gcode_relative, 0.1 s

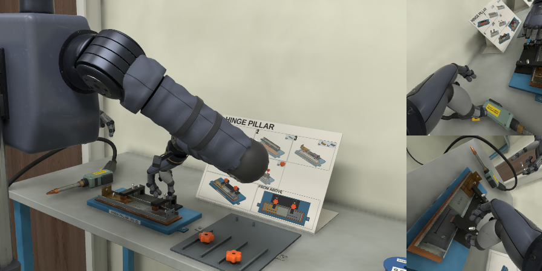R 418 -10 60, 23 0 -97, -8 100 -1, 32, tips 15 23 124, 24 70 125, 6 71 125, -10 40 66, -22 40 59. L 448 348 169, 10 -27 -96, -78 57 -24, 74, tips 15 -2 125, 23 -91 125, 7 -91 125, -10 -40 66, -22 -39 59. Base. Camera -451 -894 535, 74 63 -23, 65 -76 3

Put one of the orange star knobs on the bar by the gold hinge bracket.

T1 G91 G1 X-0.2 Y0.1 Z9.3 A0.0 B0.0 C0.0 S31.9
T2 G91 G1 X0.0 Y0.0 Z0.0 A0.0 B0.0 C0.0 S74.2
